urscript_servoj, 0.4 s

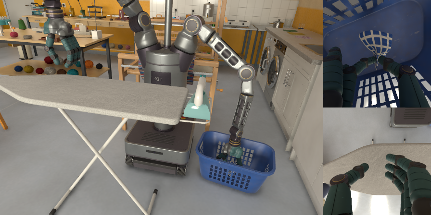R joints 32 16 12 105 -27 56 -96, 561 -484 984, 0 1 -100, 0 100 1, 60, tips 0 -45 232, 37 42 235, 0 43 235, -37 43 235. L joints 79 99 4 64 -133 9 -69, 180 610 99, 1 5 -100, 51 86 5, 3, tips 0 18 230, 37 -136 228, 0 -13 231, -37 -124 232. Torso joints 16. Camera 1642 345 1340, -87 -19 -46, -23 97 3
servoj([0.5614, 0.2719, 0.2131, 1.8342, -0.4640, 0.9697, -1.6740]) # right
rq_move(180) # right
set_thumb([0.000, -0.045, 0.232]) # right
set_index([0.037, 0.042, 0.235]) # right
set_middle([0.000, 0.043, 0.235]) # right
set_ring([-0.037, 0.043, 0.235]) # right
servoj([1.3844, 1.7364, 0.0672, 1.1168, -2.3298, 0.1573, -1.1989]) # left
rq_move(252) # left
set_thumb([0.000, 0.018, 0.230]) # left
set_index([0.037, -0.136, 0.228]) # left
set_middle([0.000, -0.013, 0.231]) # left
set_ring([-0.037, -0.124, 0.232]) # left
set_torso([0.016])

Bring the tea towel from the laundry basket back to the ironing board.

servoj([0.5608, 0.2715, 0.2131, 1.8354, -0.4651, 0.9683, -1.6729]) # right
set_thumb([0.000, -0.046, 0.232]) # right
servoj([1.4222, 1.5674, 0.1178, 1.3728, -2.3614, 0.2225, -1.1912]) # left
rq_move(255) # left
set_thumb([0.000, -0.003, 0.221]) # left
set_index([0.037, -0.142, 0.224]) # left
set_middle([0.000, 0.015, 0.217]) # left
